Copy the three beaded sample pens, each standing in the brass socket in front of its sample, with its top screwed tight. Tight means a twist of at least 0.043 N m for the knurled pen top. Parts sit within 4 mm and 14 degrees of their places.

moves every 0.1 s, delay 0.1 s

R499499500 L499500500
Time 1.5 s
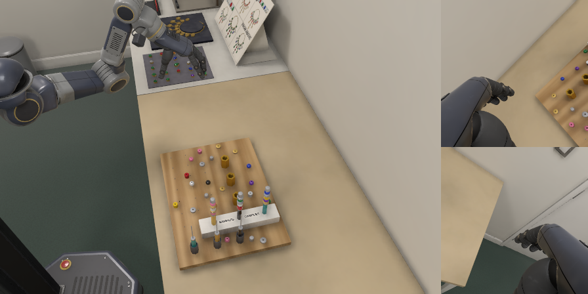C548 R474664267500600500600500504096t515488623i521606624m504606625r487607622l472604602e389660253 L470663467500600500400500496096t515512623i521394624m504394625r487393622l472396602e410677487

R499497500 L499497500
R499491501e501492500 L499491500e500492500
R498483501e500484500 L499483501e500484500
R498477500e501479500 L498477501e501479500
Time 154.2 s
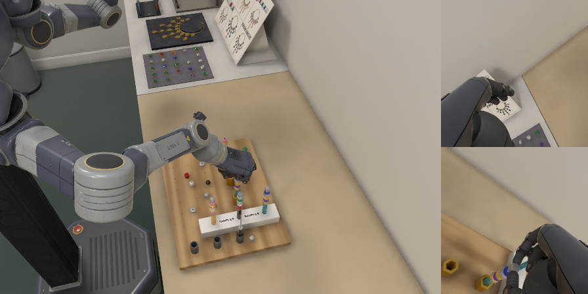C548 R510705406503600503600497506003t518533606i519558608m507545564r490542557l478542552e452620337 L462639536500600500403500477096t515512623i521394624m504394625r487393622l472396602e399653544

R499501500499553500500
R498500500499553500500t500502499i501496498e521518548
R497500499499553500500m500499502r500500501l501500501
R498501499499553500500e512520545
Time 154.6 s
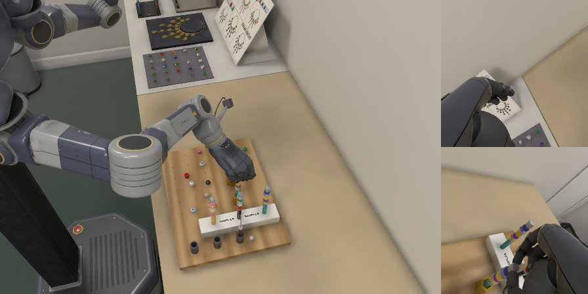C548 R510705406505600500567496426003t518533606i519558608m507545563r490543556l478542551e463629359 L462639536500600500403500477096t515512623i521394624m504394625r487393622l472396602e399653544

R497501500500553501500t500503498i500495497r500499501l501499502
R497500500500553501500e505519543
R497501500500552501500t501504498i501494497m500500499r499500499l499500500
R497501500500545501500
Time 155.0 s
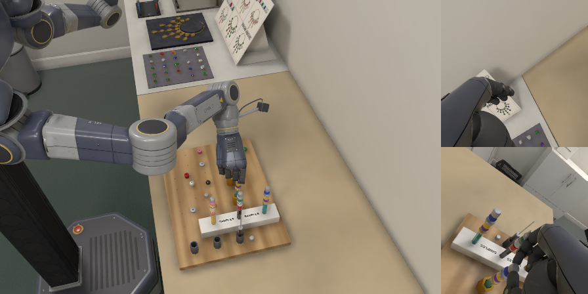C548 R510705406504600497503496400003t517533606i518558607m507544565r490542558l479541553e465635373 L462639536500600500403500477096t515512623i521394624m504394625r487393622l472396602e399653544

R496501500500534501500
R497501499501519500500
R497501499501507500500
Rm500501499r500501499l501501499
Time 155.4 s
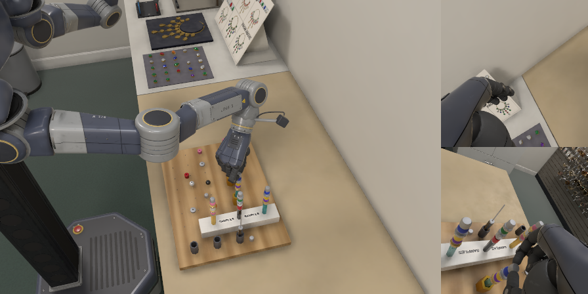C548 R510705406502600495453497412003t517533606i519558607m507544564r489543557l477541552e464640384 L462639536500600500403500477096t515512623i521394624m504394625r487393622l472396602e399653544

hold
Ri501495498
R499500499500499501500t500501499i500498499m500499500r500499500l500499500
R499500499500497501500t500499500i500501500m500499501l500499501
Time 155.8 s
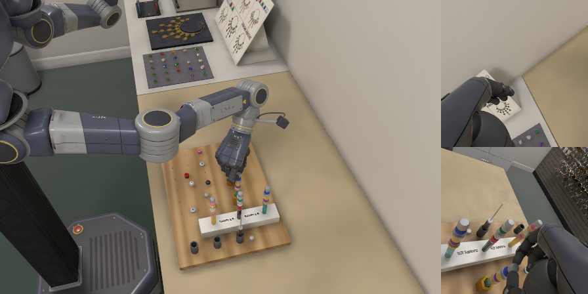C548 R509705406502600495452497413003t518533606i519558607m507545563r490543556l478542551e464640384 L462639536500600500403500477096t515512623i521394624m504394625r487393622l472396602e399653544

R498501498500487500500t500498500i500502500
R498500498500475500500t500496500i500503500l500500501e502493483
R499499498500462501500t500495502i500504500
R499499497500453501500t499496500i499504500r500500501e500484469
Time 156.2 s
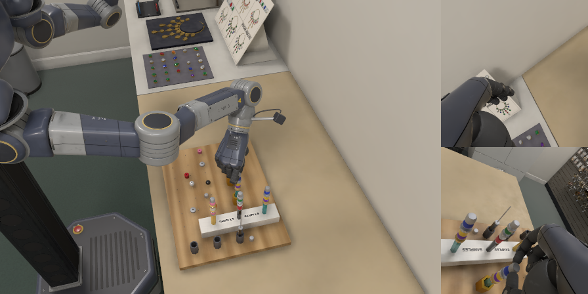C548 R509705406502600495470496405006t518531606i519560607m507544564r490542556l478541552e465638380 L462639536500600500403500477096t515512623i521394624m504394625r487393622l472396602e399653544

R499499498501449500500t500499500i499504500m500499505r500500503l501499503
R499500498501449500500m500500506r500499503e494481462
R499500498500449500500m500500506r500498507l501498505
R500499499500448500500m499500506e488481461
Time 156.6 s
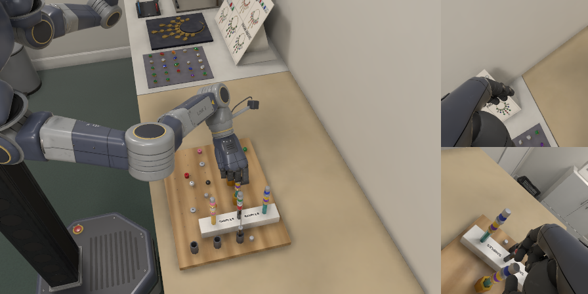C548 R510705405505600498545496411011t517528607i518565607m507544568r490542559l478540554e464631364 L462639536500600500403500477096t515512623i521394624m504394625r487393622l472396602e399653544

R500499500500448501500l501499504
R500499499500449501500r500500502e480487457
R500500499501449500500r500500502e478487461
R500500500501450500500
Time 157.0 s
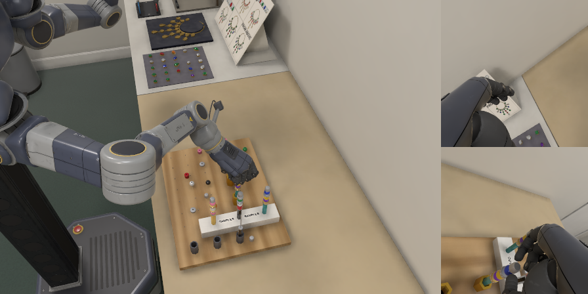C548 R510705405504600501595497470011t518529607i518565607m506543573r490540565l479539559e457623345 L462639536500600500403500477096t515512623i521394624m504394625r487393622l472396602e399653544

R500499500501459500500e484489479
R501498500501471500500
R501499500501477500500m500500501e496484500
R501499500501477500500e498487502
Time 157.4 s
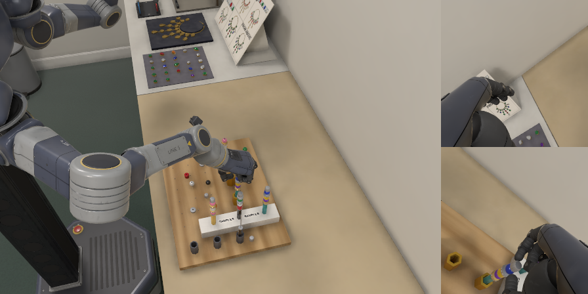C548 R510706406502600503595497532011t518529606i518565607m506543574r490540566l479539559e450617335 L462639536500600500403500477096t515512623i521394624m504394625r487393622l472396602e399653544

R501498500501478500500
R500499500500480500500e497514491
R500499500500480499500e494534483
R499499500500480500500e492548481
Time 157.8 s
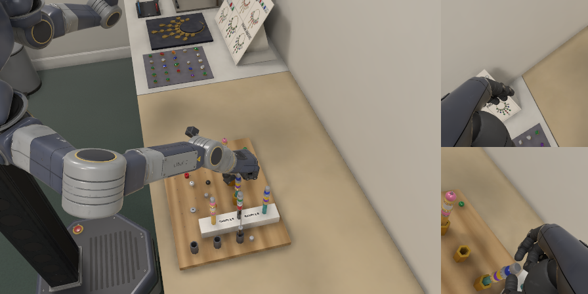C548 R510705406501600503579498561011t518529606i518565607m506543574r490540566l479539559e449616333 L462639536500600500403500477096t515512623i521394624m504394625r487393622l472396602e399653544

R499499500500480500500
R499500500500478500500e496546496
R499500501500470500500e498557505
R499499501500463500500e506552518
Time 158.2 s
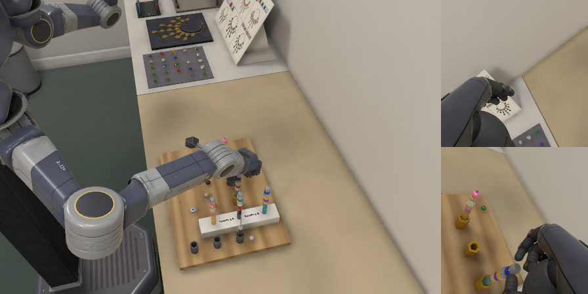C548 R511705406499600504556497583011t518529606i518565608m506543574r490540566l479539559e446636327 L462639536500600500403500477096t515512623i521394624m504394625r487393622l472396602e399653544

R499500501500457500500
R498501501499452500500
R498500501499449500500
R498499501499449500500
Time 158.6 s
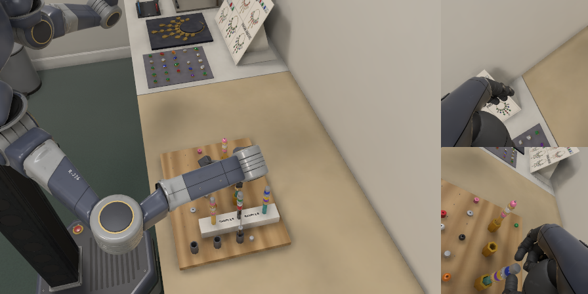C548 R510706406497600502486497599011t518529606i518565608m506543574r490540566l479539559e455650345 L462639536500600500403500477096t515512623i521394624m504394625r487393622l472396602e399653544

R498498502500453500500
R498498501499461500500
R498498500499473500500
R498497499499487499500
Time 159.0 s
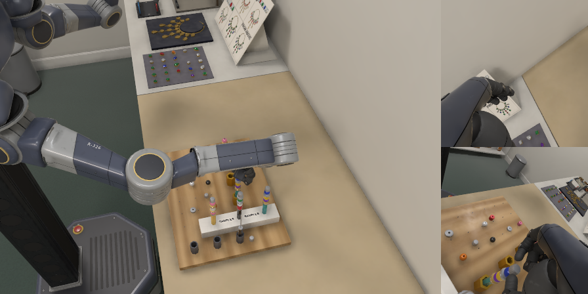C548 R510706407495600501429496570011t518529606i518565608m506543574r490540566l479539559e463645369 L462639536500600500403500477096t515512623i521394624m504394625r487393622l472396602e399653544

hold
hold
R499499498499500500500
hold
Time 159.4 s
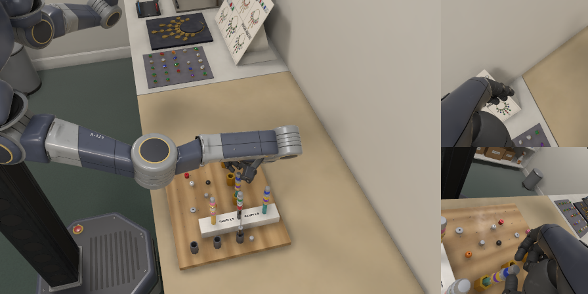C548 R510705407496600500424497565011t518529606i518565608m506543574r490540566l479539559e463645370 L462639536500600500403500477096t515512623i521394624m504394625r487393622l472396602e399653544

hold
Rt500505500i500495500
hold
hold
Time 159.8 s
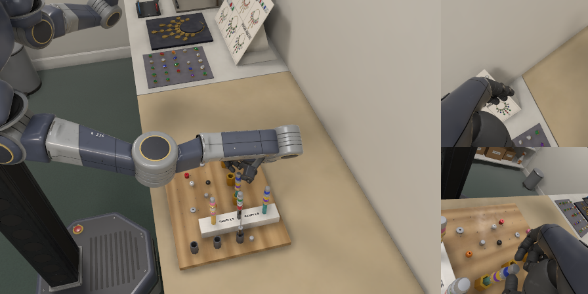C548 R510705407496600499424497565010t518529606i518565608m506543574r490540566l479539559e464645371 L462639536500600500403500477096t515512623i521394624m504394625r487393622l472396602e399653544

Rt500502500i501495500
Ri501495500
Rt500499500i500499500
Rt500500499i500499499m500500499r500500499
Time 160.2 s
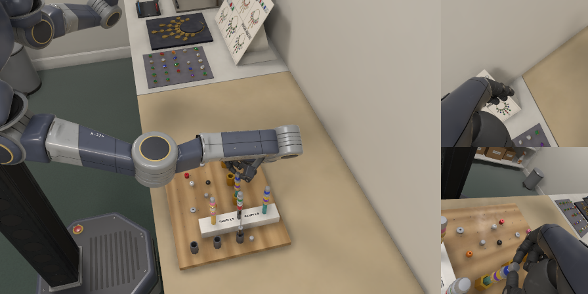C548 R510705407496600499424497565003t518533607i518559608m506543574r490540566l479539559e464645371 L462639536500600500403500477096t515512623i521394624m504394625r487393622l472396602e399653544

Rt500503497i500497497m500500497r500500497l500501498
Rt501505497i501495497l501500497
Rm500500497r500500497
R498500499500506500500t501505498i501494498m500500497r500500497l501501498
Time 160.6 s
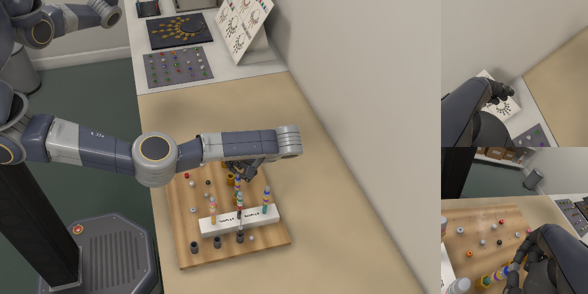C548 R510705407496600499424497565002t518534605i518558607m506543572r490540563l479539557e464645371 L462639536500600500403500477096t515512623i521394624m504394625r487393622l472396602e399653544

R498500499500519499500m500500497l501500498e495503467
R497500499500531499500m500500497r500500497l500500498
R497500498501542500500m500500497l500500498
R498500498501549500500t500505498m500500497r500501497l500500498e472513443
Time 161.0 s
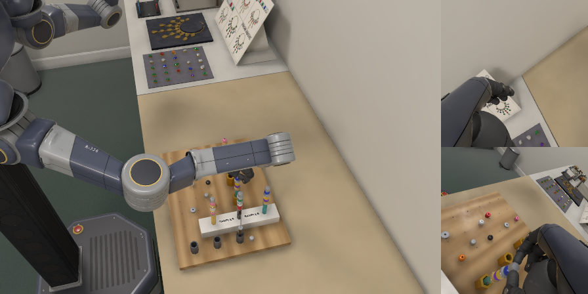C548 R510705407497600500451499587002t518534605i518558607m506543568r490540560l479539555e461646357 L462639536500600500403500477096t515512623i521394624m504394625r487393622l472396602e399653544

R499500499501551500500
R498499500501550499500m500500497r500501498l500501498e470504457
R498499500501545499500e477491466
R499500500501541499500
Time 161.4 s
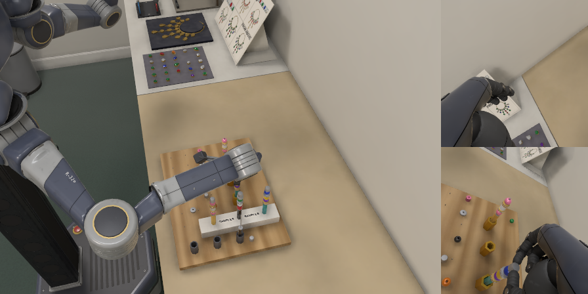C548 R510705407498600503532498595002t517534606i518558607m506543564r490541558l478541552e446648331 L462639536500600500403500477096t515512623i521394624m504394625r487393622l472396602e399653544

R499500500500536499500m500501499r500501499l500501499e492477485
R499500500500531499500
R499500500501528500500e503468498
R498500499501528500500m500501499r500501499
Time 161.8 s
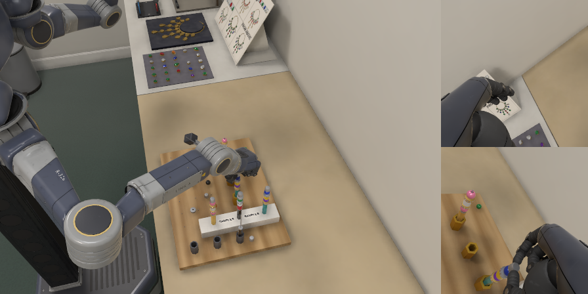C548 R510705406500600503570498571002t517534606i518558607m506544563r490542557l478541551e444640326 L462639536500600500403500477096t515512623i521394624m504394625r487393622l472396602e399653544

R498500500500529500500
R499500500500530500500
R499500500500531500500
R500500500500535500500
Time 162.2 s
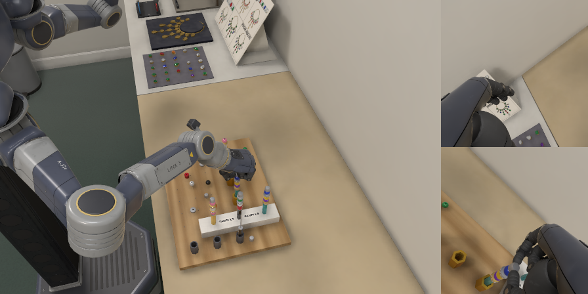C548 R510705406502600503594497535002t517534606i518558607m506545562r490542556l478542551e446633328 L462639536500600500403500477096t515512623i521394624m504394625r487393622l472396602e399653544

R500500499500544499500e519513525
R499500499500551499500
R499500500500553500500e526513545
R499500500500553500500
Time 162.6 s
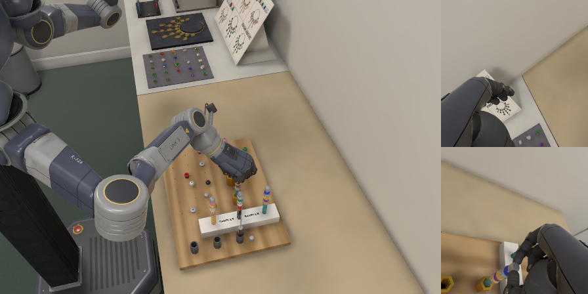C548 R510705406504600502595497468002t517534606i518558608m506545562r490542556l478542551e454639338 L462639536500600500403500477096t515512623i521394624m504394625r487393622l472396602e399653544

R498499499499553500500e520513551
R497499499499553501500
R497500500500553501500e511513550
R497500500500553501500
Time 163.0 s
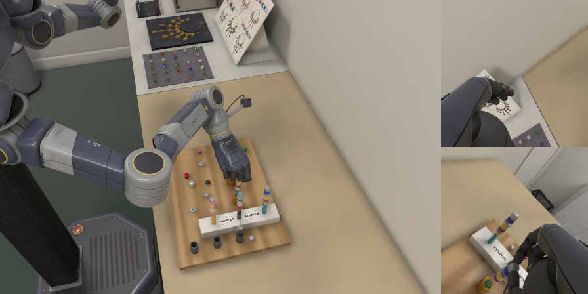C548 R510705406505600498542496409003t517534606i518558608m506545562r490542556l478542551e462644359 L462639536500600500403500477096t515512623i521394624m504394625r487393622l472396602e399653544

R497500499500553501500e505504546
R496500499500549501500e505490542
R497500500500540500500e503482534
R498499500500527500500
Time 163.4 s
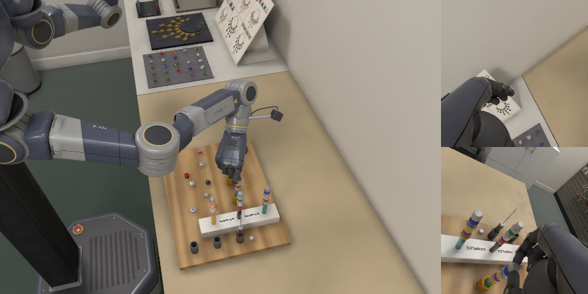C548 R509705406502600495468496405003t517534606i518558608m506545562r490542556l478542551e464645378 L462639536500600500403500477096t515512623i521394624m504394625r487393622l472396602e399653544

R499499499501512500500e501496514
Rt502504499r499501500
R498499498500500500500t502502500i501497499m500500501
Rt501501500i500498499m500499502r500500501l501500501
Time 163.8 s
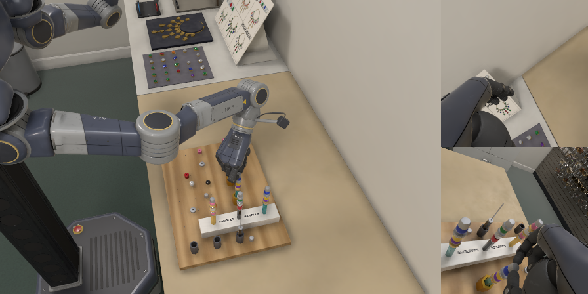C548 R509705406502600495452497412003t518534606i518558608m506545562r490543556l478542551e464641384 L462639536500600500403500477096t515512623i521394624m504394625r487393622l472396602e399653544

Ri500499499m500500501l500500501
R499500499t500501500i500499500m500500499r501500500l500500499
R499500499500493500500t499499500i500501500r500500499l500500499
R498500498500481500500t500497500i500502499
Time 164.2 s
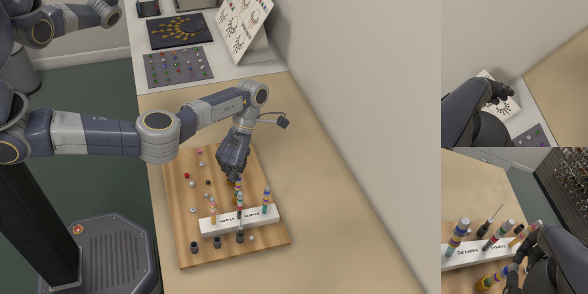C548 R509705406502600495453496412004t518533607i518559608m506545563r490543557l478542551e464641384 L462639536500600500403500477096t515512623i521394624m504394625r487393622l472396602e399653544

R498500498500469500500t500496500i500504500
R499499498500457500500t500496500i500504500e501488471
R499499497500450501500i499504500m500499504r500498502l500500502
R499500497500449501500t500499500m500498507r500498506l500499503e496485462
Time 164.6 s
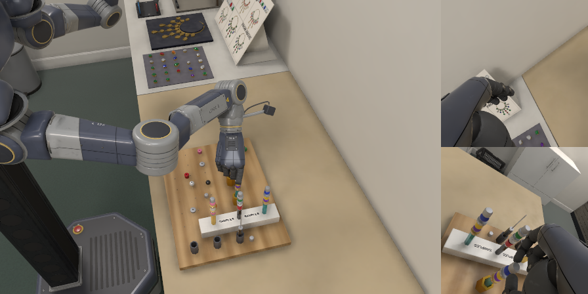C548 R510705406504600496506496400010t518529607i518563608m506545562r490542556l478542551e465639374 L462639536500600500403500477096t515512623i521394624m504394625r487393622l472396602e399653544

R499500499500449500500m500499509r500500505l501498506
R499499499500448500500r500499503l501499503e490483458
R499500499500448501500m500501505r500500502e486483458
R500499499501449501500m500500502r500500502l500500502e481484456
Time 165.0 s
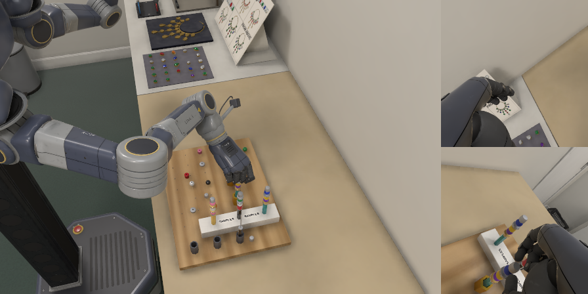C548 R510706405504600499582496443011t518528607i517565608m506543572r490540562l479540555e460629351 L462639536500600500403500477096t515512623i521394624m504394625r487393622l472396602e399653544

R501499500501449500500m500500502r500500502e478486458
R501499500501448500500r500500502
R500499500501453500500m500500501r500500502l500500502e479488470
R500499500501465500500r500500502
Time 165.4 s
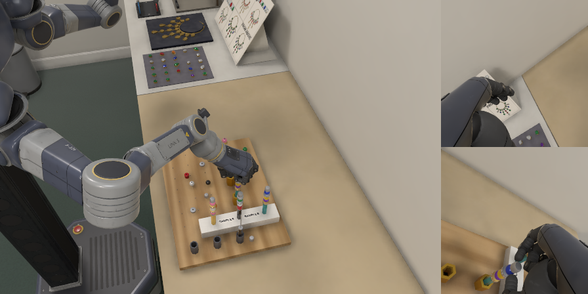C548 R510706406503600502598497517011t518528607i517565608m506543574r490541564l478540558e451623334 L462639536500600500403500477096t515512623i521394624m504394625r487393622l472396602e399653544

R501499500501474500500e494481496
R501499500501476500500
R501498500500477500500l501499501
R501499500500478500500r500500501
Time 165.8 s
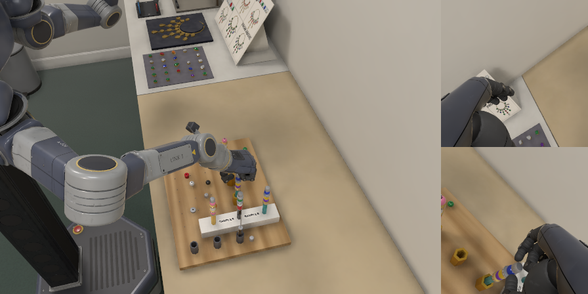C548 R510706406501600503587497550011t518528607i517565608m506543574r490541565l478540559e449617333 L462639536500600500403500477096t515512623i521394624m504394625r487393622l472396602e399653544

R501499500500479500500e495527487
R500499500500479500500e492546482
R499499500500479500500e492549487
R499500500500477500500e495547496
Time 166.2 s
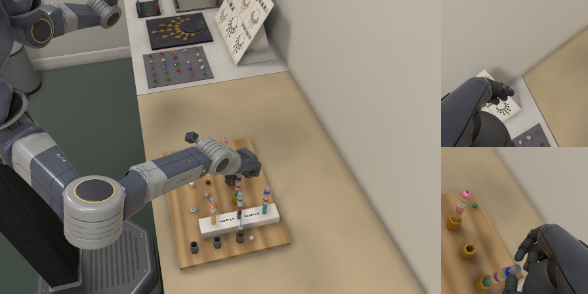C548 R511705406500600503567498574011t518528607i517565608m506543574r490541566l479539560e447627329 L462639536500600500403500477096t515512623i521394624m504394625r487393622l472396602e399653544

R499500501500470500500e499552506
R499499501500463500500e506547518
R498501501500457500500
R498500501500451500500
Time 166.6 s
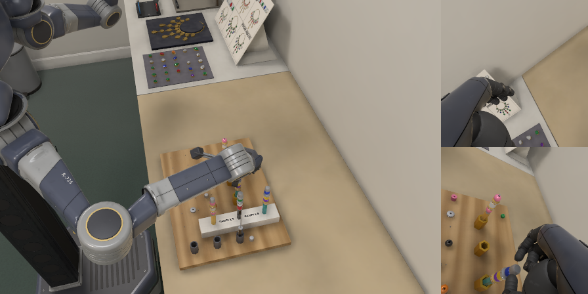C548 R510705406498600503523497597011t518528607i517565608m506543574r490541566l479539560e446648331 L462639536500600500403500477096t515512623i521394624m504394625r487393622l472396602e399653544

R498499501499449500500e533493550
R498500501499449500500
R498499501499453500500
R498498501499461500500
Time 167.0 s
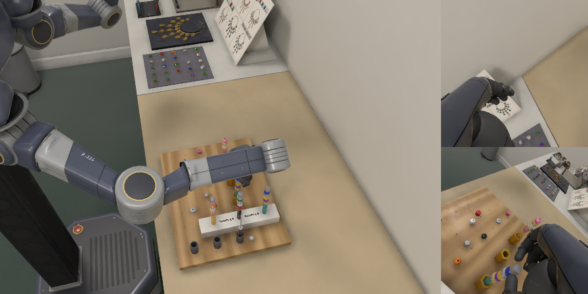C548 R510706407496600501450497586011t518528607i517565608m506543574r490541566l479539560e458648351 L462639536500600500403500477096t515512623i521394624m504394625r487393622l472396602e399653544

R498497500499473500500
R498498499499487499500
hold
hold
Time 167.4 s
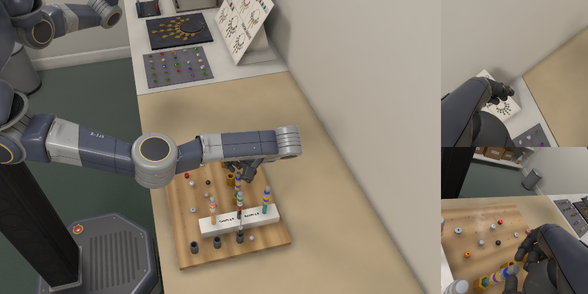C548 R510706408496600500424497565011t518528607i517565608m506543574r490541566l479539560e464645370 L462639536500600500403500477096t515512623i521394624m504394625r487393622l472396602e399653544

R498499498499500500500
hold
hold
hold
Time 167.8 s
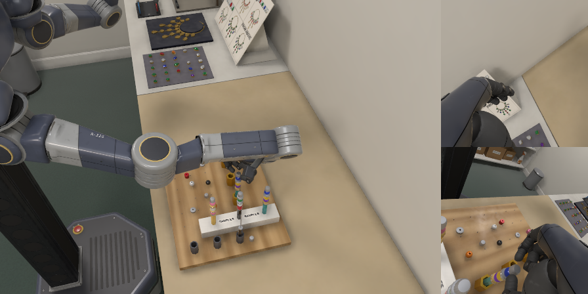C548 R510706407496600499424497565011t518528607i517565608m506543574r490541566l479539560e464645370 L462639536500600500403500477096t515512623i521394624m504394625r487393622l472396602e399653544

hold
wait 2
Rt500505500i501495500
hold
hold
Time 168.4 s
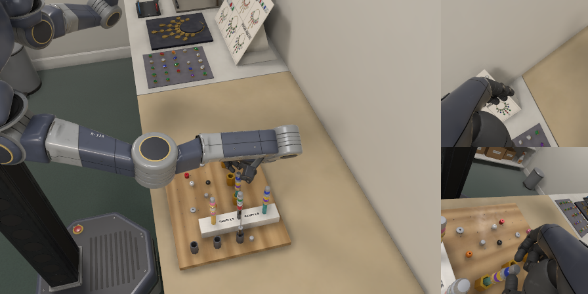C548 R510706407496600499424497565008t518530607i518563608m506543574r490541566l479539560e464645370 L462639536500600500403500477096t515512623i521394624m504394625r487393622l472396602e399653544

Rt500502500i500495500
Ri500495500
Rt500498500i500499500
Rt500500498i500499498r500500499l500500499
Rt501504497i501497497m500500497r500500497l500500497
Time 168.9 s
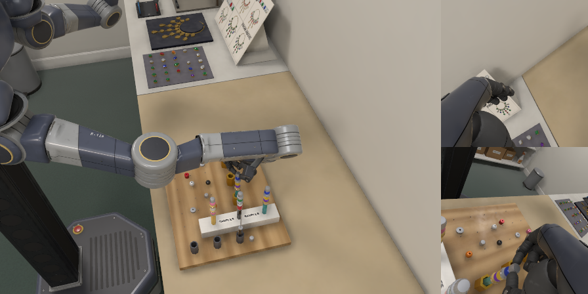C548 R510706407496600499424497565004t518532607i518559608m506543574r490541566l479539560e464645370 L462639536500600500403500477096t515512623i521394624m504394625r487393622l472396602e399653544

Rt501506497i501496497
Rm500500497r500500497l501500497
R497499499500506500500t500505498i501495498m500500497r500500497l501501497
R498499499500519500500m500500497e493503469
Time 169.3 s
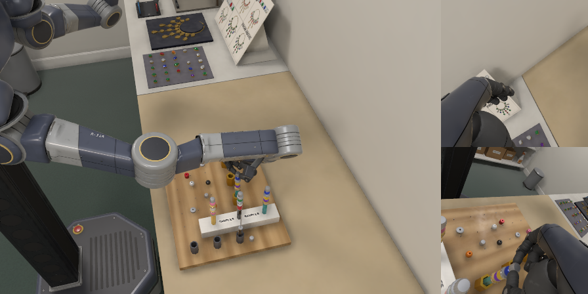C548 R510706407496600499427497568002t518534605i519558607m506543570r491540562l479539556e463645368 L462639536500600500403500477096t515512623i521394624m504394625r487393622l472396602e399653544

R498499498500532499500i501494498m500500497r500500497l500500498
R498500498500542499500t500505498m500500497r499500497l500500498
R499500498501548500500e472511444
R499499498501551500500m500500497r500501497l500501498
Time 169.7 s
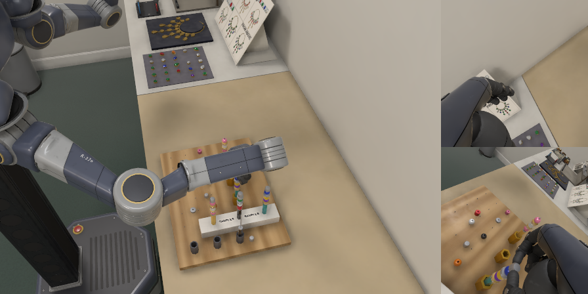C548 R510706407497600500469499595002t518534606i519558607m506543567r490540559l479540554e458648350 L462639536500600500403500477096t515512623i521394624m504394625r487393622l472396602e399653544

R499499499501550499500e470502456
R499499500501546499500e477488466
R499499500501542499500m500501498r499501499l500501499e489463477
R499500500501535499500e499448489
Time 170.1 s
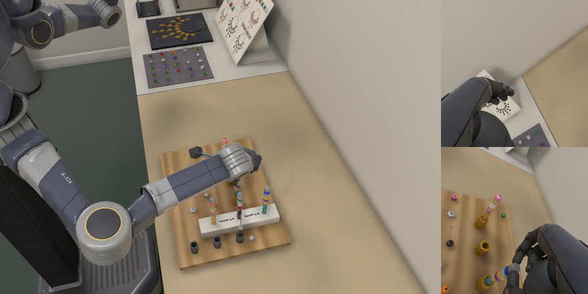C548 R510705407498600503540498592002t517534606i519558608m506543564r490541557l479540552e446647330 L462639536500600500403500477096t515512623i521394624m504394625r487393622l472396602e399653544

R498500499500526499500
R498500499500521500500m500501499r500501499l500501499e506464507
R499500500500521500500
R499500499500521500500e509460518
